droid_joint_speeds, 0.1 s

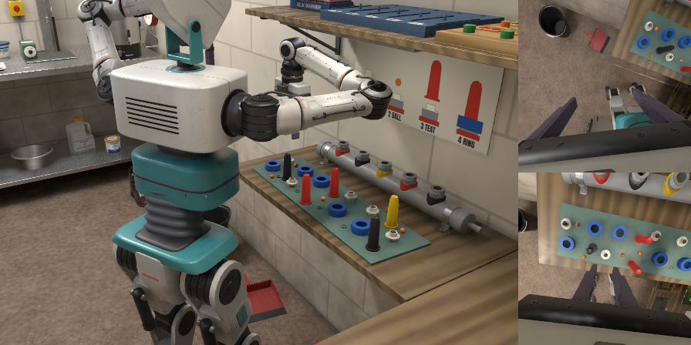R joints 90 38 -71 115 98 -107 106, 382 -139 194, 0 0 -100, -46 -89 0, 35. L joints 145 47 -108 115 -48 97 -116, 328 196 325, 0 0 -100, 0 -100 0, 128. Torso joints 390. Base. Camera -879 -827 718, 76 49 -42, 54 -84 -1

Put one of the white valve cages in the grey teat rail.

[0.22, 0.13, -0.38, 0.04, 0.05, 0.30, -0.42, 0.73, 0.03, -0.02, 0.02, -0.05, 0.04, 0.05, -0.01, 0.00, -0.022, 0.000, 0.000, 0.00]
